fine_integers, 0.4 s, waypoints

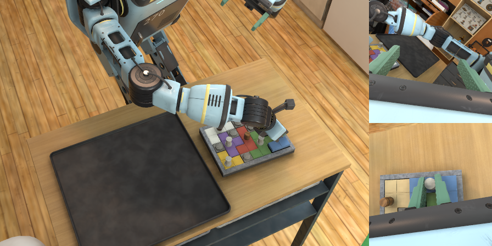R 680 -36 879, 14 58 -80, 97 -23 0, 17. L 404 46 1125, 18 -98 -7, -91 -19 36, 110. Base. Camera 1064 -821 1984, -44 42 -79, 69 72 0
67991,-3590,87950,-20840,-16501,-6911,1736,40407,4610,112490,15240,-8587,10401,11000,0,0,0

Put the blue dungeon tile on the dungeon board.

67998,-3592,87359,-20841,-16500,-6912,0,40401,4608,112489,15240,-8587,10400,11000,-1,-2,1
